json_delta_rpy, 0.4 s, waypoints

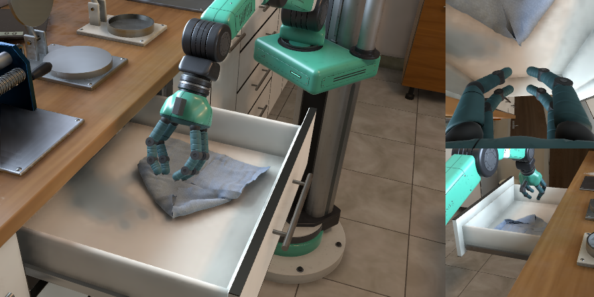R 744 402 857, 46 29 -84, -51 86 1, 24, tips 18 -20 147, 18 20 147, -18 20 147, -18 -20 146. Camera 1143 1090 1433, -50 -67 -55, -82 57 5

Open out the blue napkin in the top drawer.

{"arm": {"position": {"x": -1.2, "y": -1.6, "z": 2.6}, "rotation": {"roll": -0.3, "pitch": 0.1, "yaw": 1.8}, "grip": 0.18, "thumb": {"thumb_x": 0.0, "thumb_y": 2.5, "thumb_z": 0.0}, "index": {"index_x": 0.0, "index_y": -2.4, "index_z": 0.0}, "middle": {"middle_x": 0.0, "middle_y": -2.4, "middle_z": 0.0}, "ring": {"ring_x": 0.0, "ring_y": 2.4, "ring_z": 0.0}}}
